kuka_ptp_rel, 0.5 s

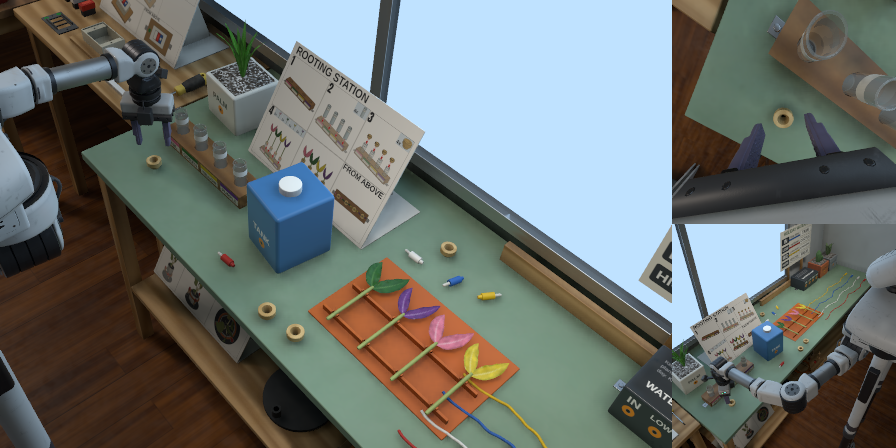R joints -85 88 97 84 92 82 132, 666 393 76, 0 1 -100, 75 -67 0, 56. Torso joints 667. Base. Camera 93 -808 1156, 49 49 -72, 75 -66 6

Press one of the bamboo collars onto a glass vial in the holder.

PTP_REL {A1 -1.22, A2 -0.79, A3 1.12, A4 1.93, A5 1.02, A6 -1.05, A7 -2.56}
